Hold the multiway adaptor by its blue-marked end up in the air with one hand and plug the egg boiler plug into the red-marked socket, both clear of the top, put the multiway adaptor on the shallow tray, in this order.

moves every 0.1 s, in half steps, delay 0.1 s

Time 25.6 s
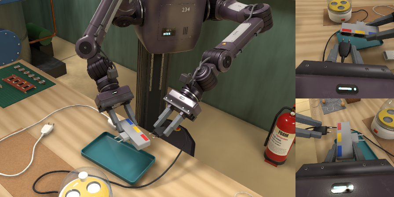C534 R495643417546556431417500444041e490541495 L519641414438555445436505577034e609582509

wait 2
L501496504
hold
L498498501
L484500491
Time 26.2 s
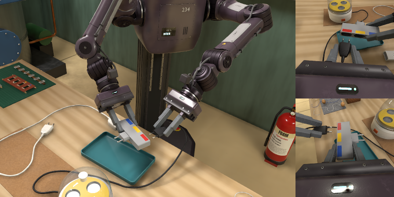C534 R495643417546556431417500444041e490541495 L519641413438555445436505577034e609582509

L471500481498498501500
L471498481
L478498487
R504496505e509506495 L485498493
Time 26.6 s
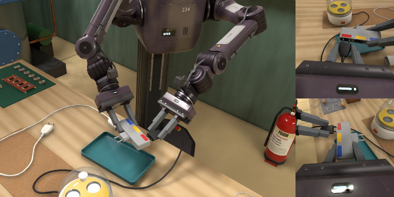C534 R495643416546556431417500444041e490541495 L513642409438555444436506576034e601584507

R507496506500498500500e516510492 L487496494
R507498506500496500500e515514490 L489496493
R508498505500494500500e512514491 L487498494
Re505510492 L490496495
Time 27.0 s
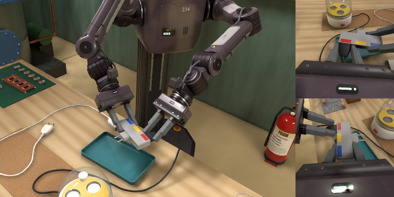C534 R495643417546556431417500444041e493542495 L510642407438555444436505576034e598585506

hold
R507498508499496498500e505510492 L499496503
R504498505499498498500e512512491 L500498504
hold
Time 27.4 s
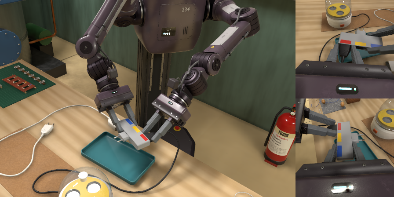C534 R495643417546555431417500444041e496543494 L510642407438555444436506577034e597585506

hold
hold
L499498503498500501510
L501498502500500500506
L501498502500500500500
